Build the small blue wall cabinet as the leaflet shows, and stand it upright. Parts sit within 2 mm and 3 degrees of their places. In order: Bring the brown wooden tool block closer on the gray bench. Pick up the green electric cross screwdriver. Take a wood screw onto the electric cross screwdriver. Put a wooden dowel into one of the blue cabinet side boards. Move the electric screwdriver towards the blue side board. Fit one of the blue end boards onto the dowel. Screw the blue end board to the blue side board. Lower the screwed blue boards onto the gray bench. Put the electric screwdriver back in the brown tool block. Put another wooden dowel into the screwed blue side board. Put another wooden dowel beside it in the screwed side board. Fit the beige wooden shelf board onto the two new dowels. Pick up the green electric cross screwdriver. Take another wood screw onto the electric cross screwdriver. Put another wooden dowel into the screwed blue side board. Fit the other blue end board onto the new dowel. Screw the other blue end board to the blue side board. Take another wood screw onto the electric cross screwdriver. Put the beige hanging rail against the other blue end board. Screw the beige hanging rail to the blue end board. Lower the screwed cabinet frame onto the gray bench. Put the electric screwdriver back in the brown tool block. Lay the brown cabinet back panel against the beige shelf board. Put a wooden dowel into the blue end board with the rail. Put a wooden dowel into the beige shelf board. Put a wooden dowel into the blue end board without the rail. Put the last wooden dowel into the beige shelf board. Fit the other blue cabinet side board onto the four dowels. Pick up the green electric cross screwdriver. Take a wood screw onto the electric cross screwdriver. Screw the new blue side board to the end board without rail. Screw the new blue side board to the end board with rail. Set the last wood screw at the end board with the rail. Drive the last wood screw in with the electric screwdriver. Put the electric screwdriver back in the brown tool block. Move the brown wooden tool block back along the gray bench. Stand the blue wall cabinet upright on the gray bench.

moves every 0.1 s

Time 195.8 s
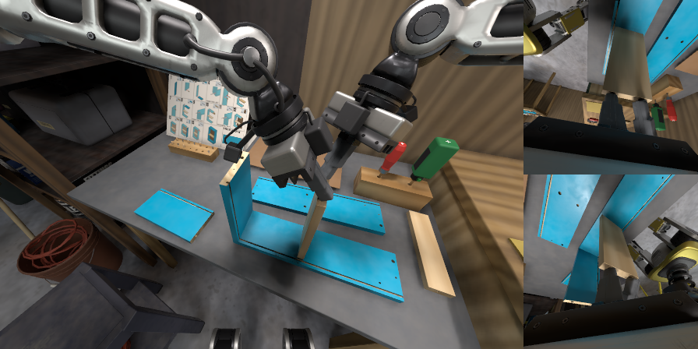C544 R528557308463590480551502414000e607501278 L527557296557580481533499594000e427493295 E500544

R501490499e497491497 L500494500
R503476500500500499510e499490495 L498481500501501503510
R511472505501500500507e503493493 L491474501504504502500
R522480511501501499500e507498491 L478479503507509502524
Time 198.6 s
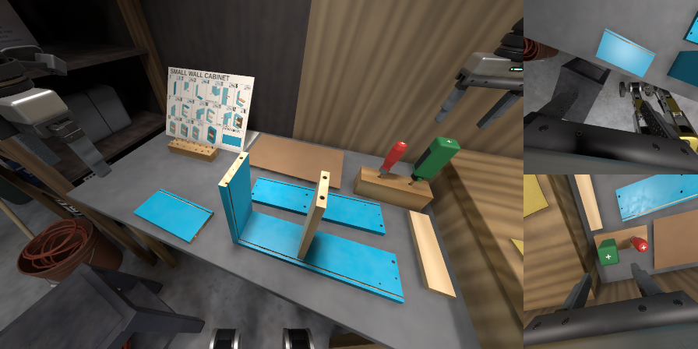C544 R613551343501600502407500537070e613505272 L417553309500600501597500475110e374517253 E500544

R495515489498504501500
R498505496499501501500
hold
hold
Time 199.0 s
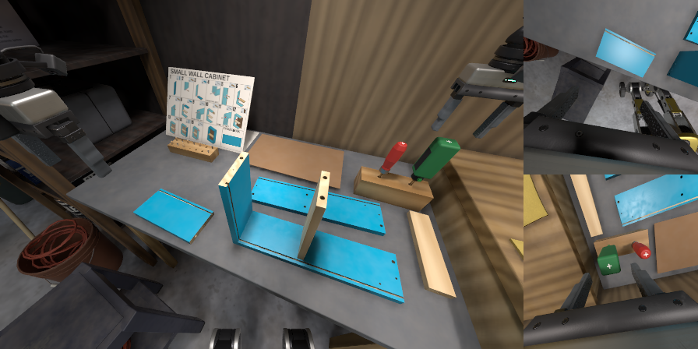C544 R613554342500600500408500539070e615507270 L417553309500600501597500475110e374517253 E500544

hold
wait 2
R501507500
R501517499500501500500
R501530499
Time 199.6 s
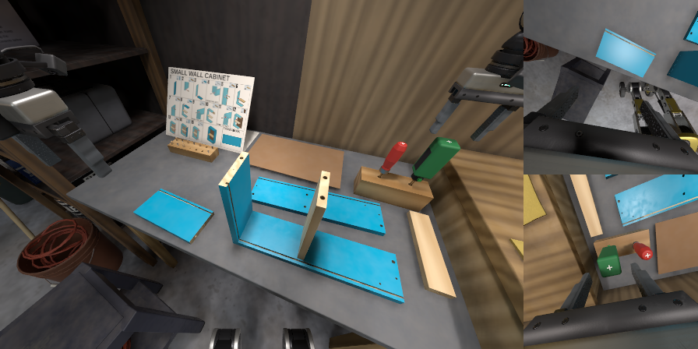C544 R613556341500600500408500539070e616508270 L417553309500600501597500475110e374517253 E500544

R501539499
R501544500
R500543500
R500532500
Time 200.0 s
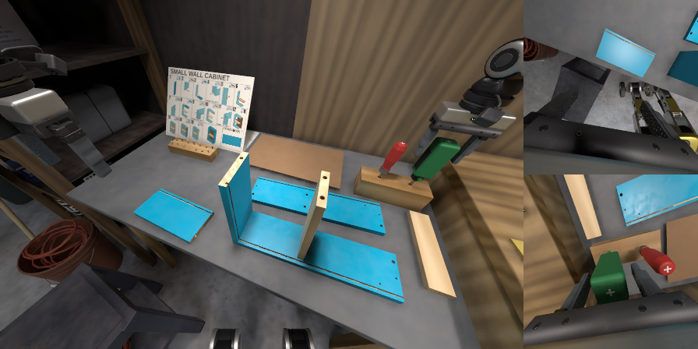C544 R613573341500600500408500540070e618515269 L417553309500600501597500475110e374517253 E500544

R500519500e503512499
R500508500e502507498
hold
hold
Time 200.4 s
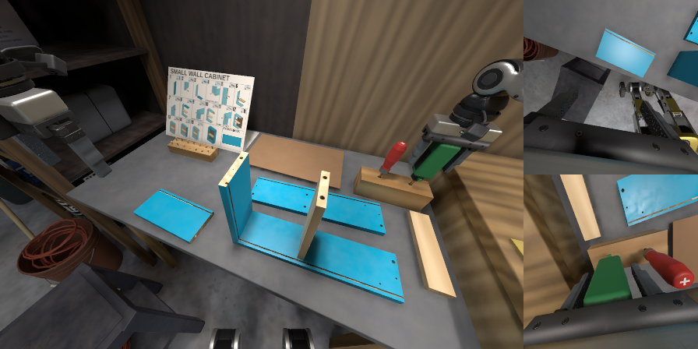C544 R613580341500600500408500540070e619518269 L417553309500600501597500475110e374517253 E500544

hold
R500500500500500500460
R500500500500500500460
R500500500500500500460
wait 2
R500500500500500500460
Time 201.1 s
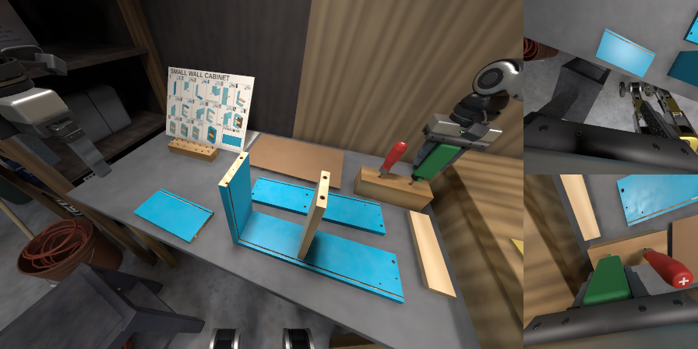C544 R613580341500600500408500540041e619518269 L417553309500600501597500475110e374517253 E500544

R500500500500500499490
R500500500500500499490
R500500500500500500490
hold
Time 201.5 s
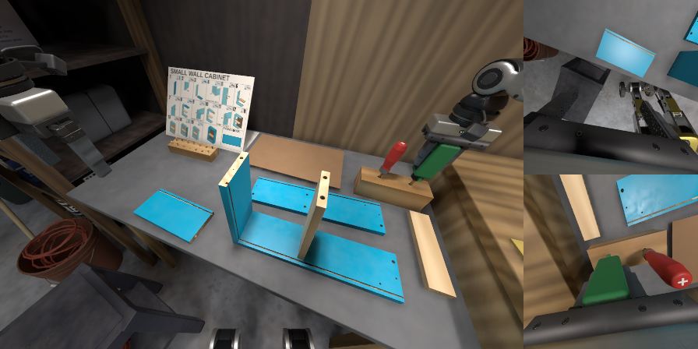C544 R613580341500600500408500540042e619518269 L417553309500600501597500475110e374517253 E500544

hold
hold
hold
R500492500
R500483500
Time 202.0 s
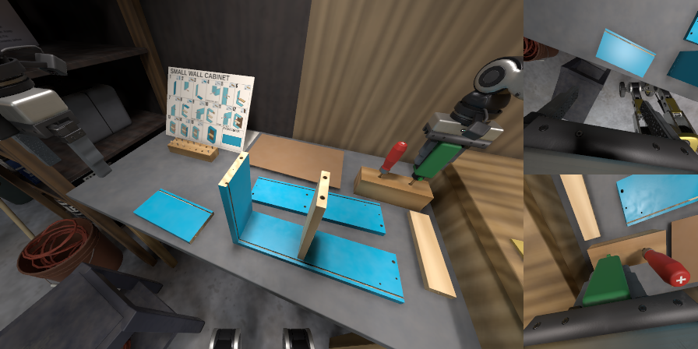C544 R613578341500600500408500540042e619517269 L417553309500600500597500475110e374517253 E500544

R500471500
R500464500
R500461500
R499461499500502500500
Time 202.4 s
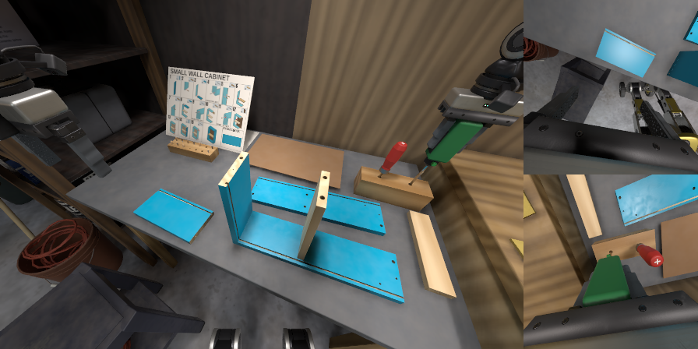C544 R613565341500600500408500540042e618514269 L417553309500600501597500475110e374517253 E500544

R492460495500508500500e496484498
R484459491500516500500e497482495 Le501496499
R474458484500525500500e499484492
R466457479500532500500e499484491
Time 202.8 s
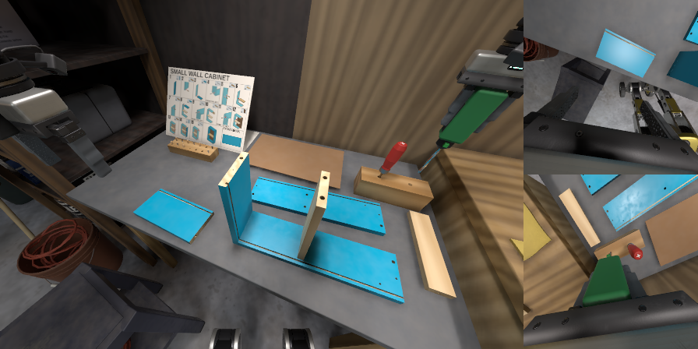C544 R607548337500600501420500559042e617507267 L417553309500600501597500475110e374516253 E500544

R461457476500535500500e497482491
R458457475499535500500e494480493
R457458474499535501500e492479494
R456460474500535501500e491478494
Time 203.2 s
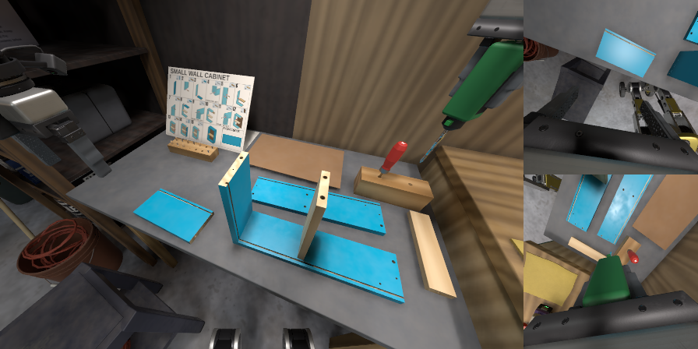C544 R590530327500600500460500591042e615499263 L417553309500600500597500475110e374516253 E500544

R456463474500536500500e489477495
R457466474500536500500e487476495
R459470475500535501500e485476494
R463475478500534501500e485477494
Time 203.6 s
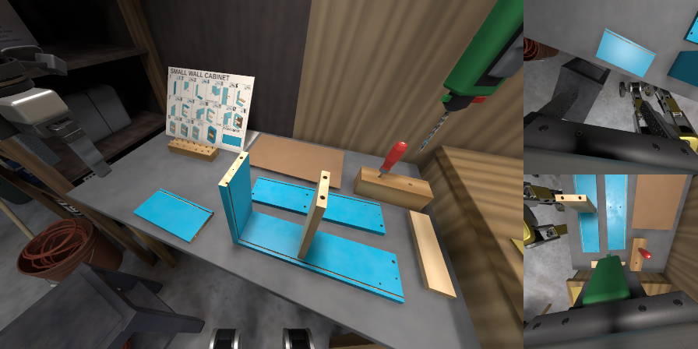C544 R572516316501600501511499599042e610489261 L417553309500600500597500475110e374516253 E500544

R471482483499528501500e487482495
R480489488499521501500
R490495494500512501500
hold
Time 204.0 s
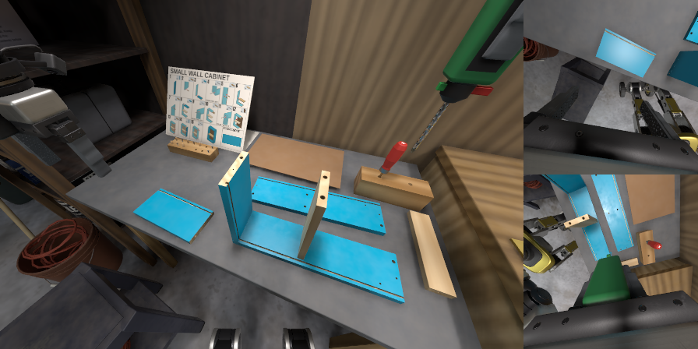C544 R563510310500600500542500591042e606483259 L417553309500600501597500475110e374516253 E500544

R500499501500500500500
R500499501
B499500501
B495500511
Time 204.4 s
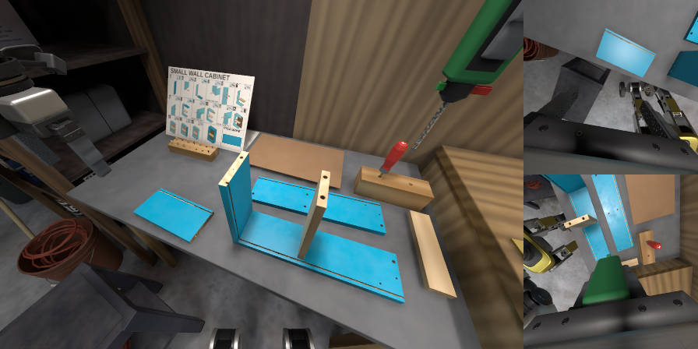C544 R563510310500600500542500591042e606483259 L417553309500600501597500475110e374516252 E500544

B488500527
L499500498 B480499544
R498498499 B474499556
L499499498 B472498562
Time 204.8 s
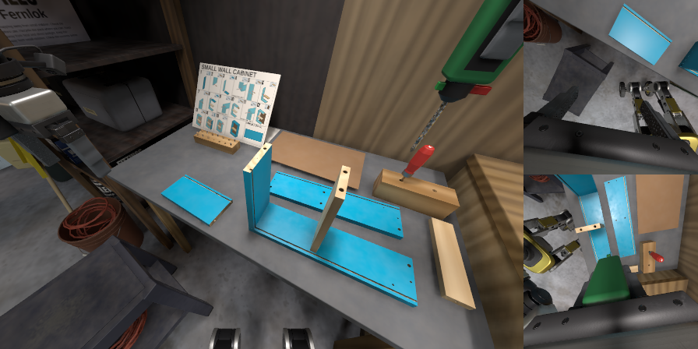C544 R563510310500600500542500591042e607483258 L417553309500600501597500475110e375516257 E500544

B474498559
B478499549
L501500501 B485500533
B494500515
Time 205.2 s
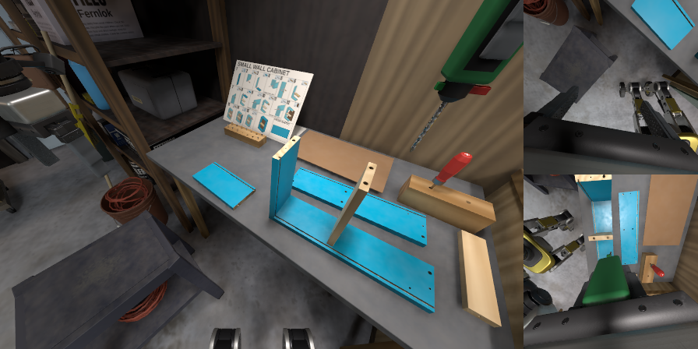C544 R562510310500600500542500591042e606483260 L417553309501600501597500475110e374516253 E500544

R501500500 B502500508
L502501502 B509500516
L500501501 B514500531
R498498501 B518501545
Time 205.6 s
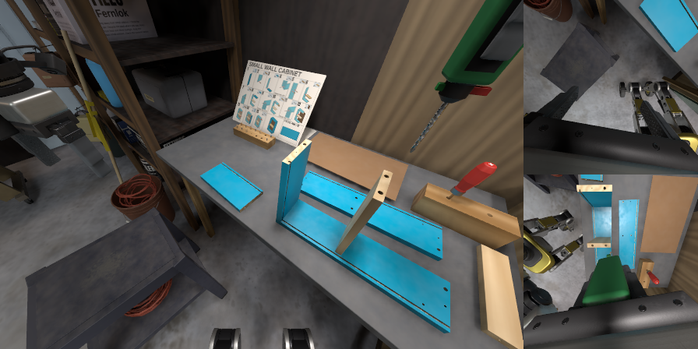C544 R563510310500600500542500591042e606483257 L417553309500600501597500475110e375516254 E500544

B521501556
L499500499 B525501564
B527502570
R499500501 B529502575
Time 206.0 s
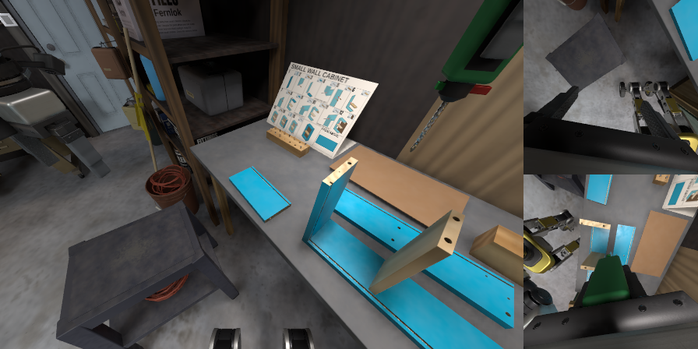C544 R562510310500600500542500591042e607483255 L417553308500600501597500475110e375516254 E500544

B530502577
B530502576
B528502572
B526502566
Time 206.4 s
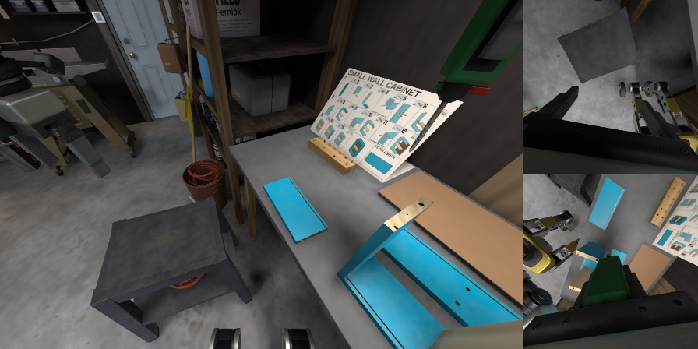C544 R562511310500600500542500591042e606483255 L417553308500600501597500475110e375516254 E500544

B523502559
B519501549
B515500538
R501498498 B510500525
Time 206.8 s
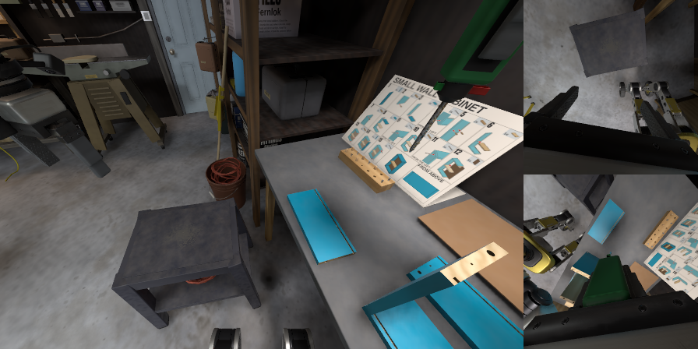C544 R562511310500600500542500591042e606483258 L417553309500600501597500475110e375516253 E500544

L501499500 B504500512
R501499498 L501500501
hold
R501499500
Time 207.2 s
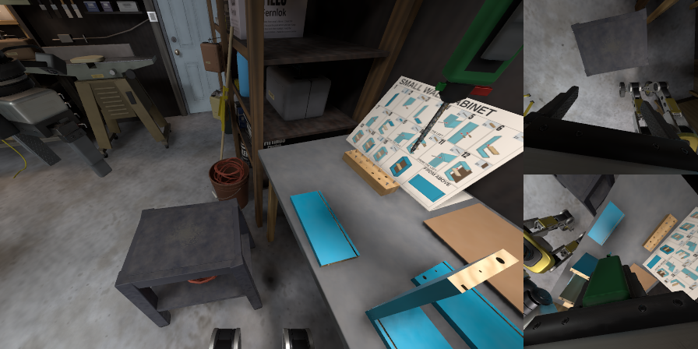C544 R563511310500600500542500591042e606483259 L417553309500600501597500475110e374516253 E500544

hold
hold
hold
R508508506500503500500
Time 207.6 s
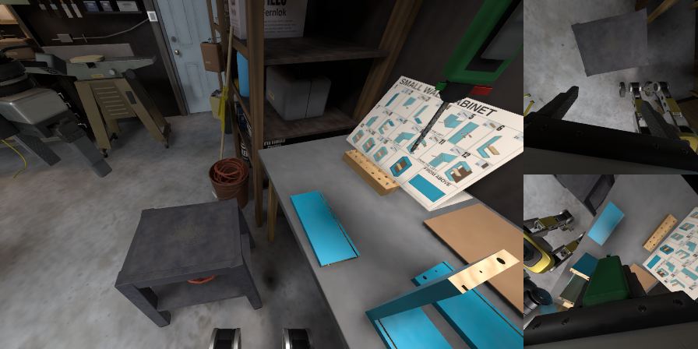C544 R563511310500600500542500591042e606483259 L417553309500600501597500475110e374516253 E500544

R516518514500505500500
R526530522500508500500
R533537528500510500500
R537541531500510500500
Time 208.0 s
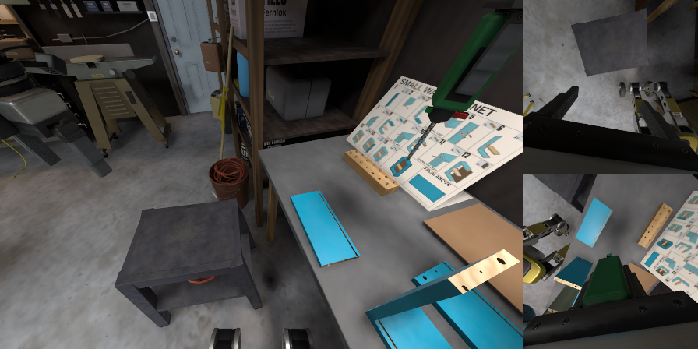C544 R575525321500600500553500585042e610490261 L417553309500600501597500475110e374516253 E500544

R537541531501510500500e509518506
R536541531501509500500e507516507
R536540531501509500500e504516511
R537541532501510500500e503519514
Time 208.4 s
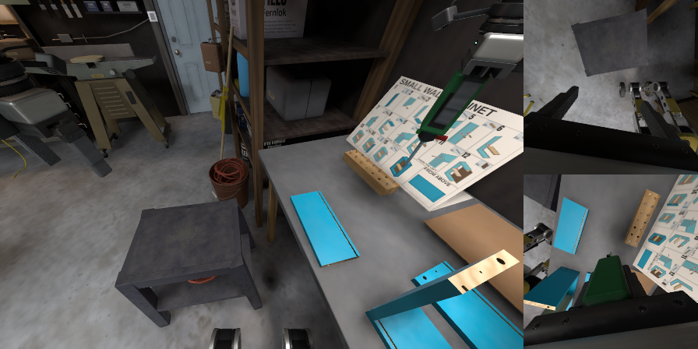C544 R590543334500600500564500576042e613497265 L417553309500600501597500475110e374516253 E500544

R537541532501510500500e502523517
R537541531501510500500
R535539530501510500500e496522522
R528532525500508500500e494520519
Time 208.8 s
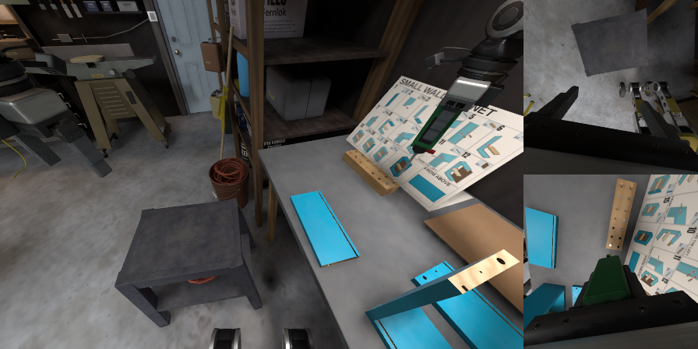C544 R606561347499600500575500566042e613507273 L417553309500600501597500475110e374516253 E500544

R520522518501506500500e495514514
R510510510501504500500e496506508
Re498501503
R499498501
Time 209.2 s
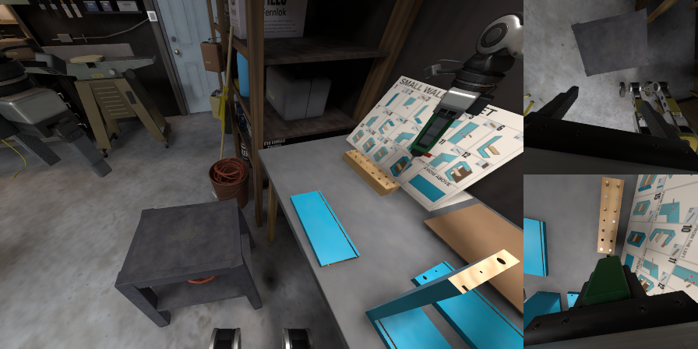C544 R610565350499600501578500562042e611511278 L417553309500600501597500475110e374516253 E500544

hold
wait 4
R499501500
R499504500
R499507499
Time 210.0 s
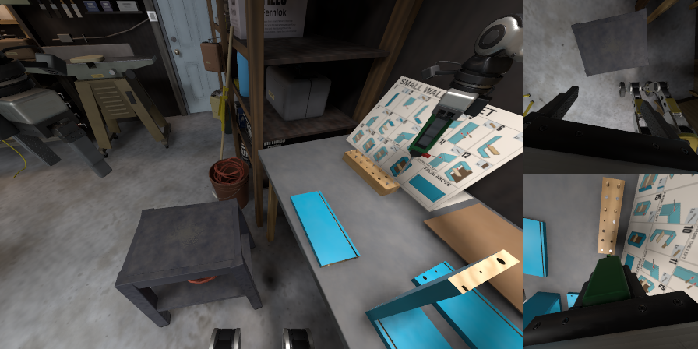C544 R610566350499600501578500563042e611511278 L417553309500600501597500475110e374516253 E500544

R499509499
R499508499
R500506499
R500505500
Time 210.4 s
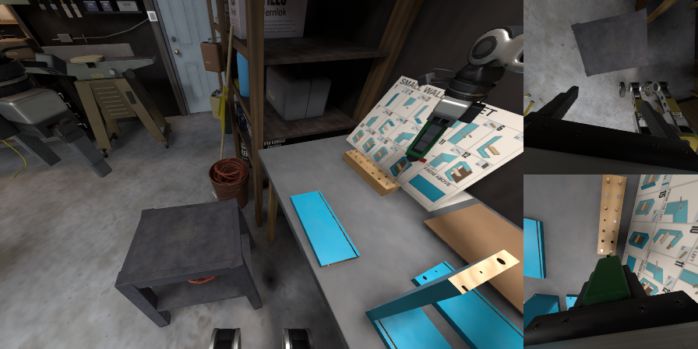C544 R609570350499600501578500563042e612513277 L417553309500600501597500475110e374516253 E500544

R500505500
R500505500
R500505500
hold
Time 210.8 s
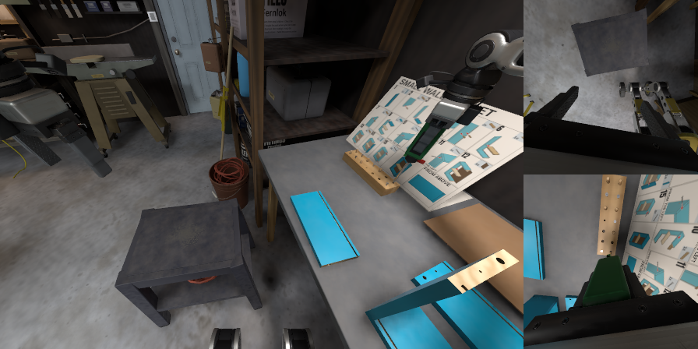C544 R609571350499600501578500563042e612513278 L417553309500600501597500475110e375516253 E500544

hold
hold
hold
hold
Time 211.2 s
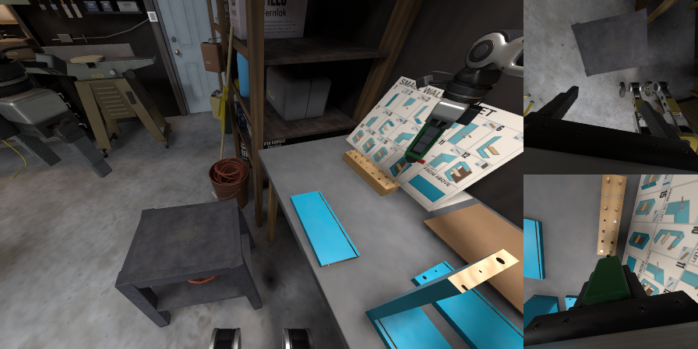C544 R609571351500600501578500563042e612513278 L417553309500600501597500475110e374516253 E500544

hold
hold
hold
hold
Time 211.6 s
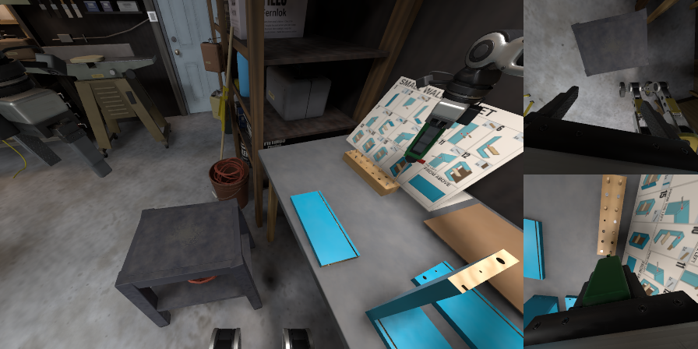C544 R609571351500600501578500563042e612513278 L417553309500600501597500475110e374516253 E500544

hold
hold
hold
hold
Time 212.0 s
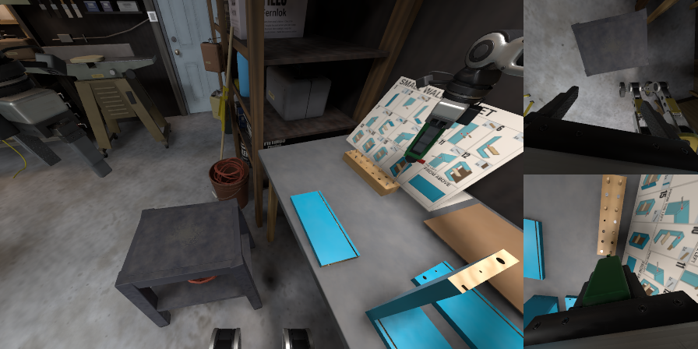C544 R609571351500600501578500563042e612513278 L417553309500600501597500475110e375516253 E500544

hold
hold
hold
hold
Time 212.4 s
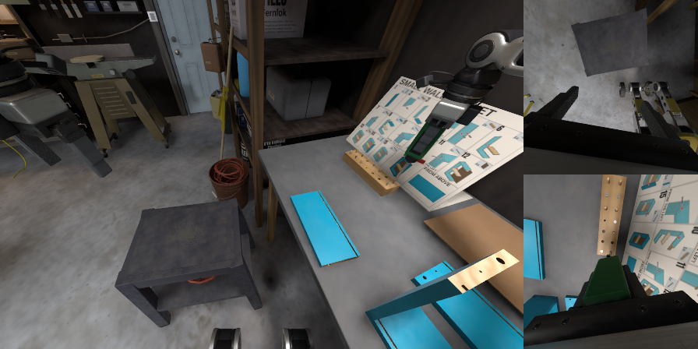C544 R609571351499600501578500563042e612513278 L417553309500600501597500475110e375516253 E500544

hold
hold
hold
hold
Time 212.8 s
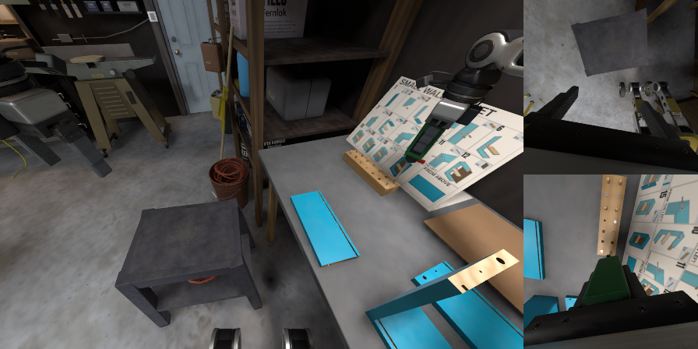C544 R609571351499600501578500563042e612513278 L417553309500600501597500475110e375516253 E500544

hold
hold
hold
hold
